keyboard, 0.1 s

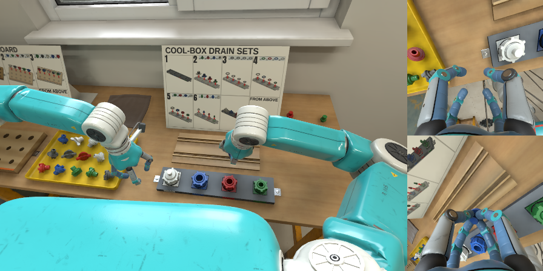R 50 547 371, -11 93 34, -22 31 -93, 10, tips 0 -12 122, 10 0 121, 0 11 121, -13 0 122. L -241 541 311, 0 100 0, 93 0 36, 46, tips 0 29 123, 30 0 123, 0 -30 123, -30 0 123. Base. Camera 630, -6 78 63, 100 8 0

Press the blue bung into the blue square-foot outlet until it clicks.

R> a23 r2 s14 k1 e2 x10 L> x1
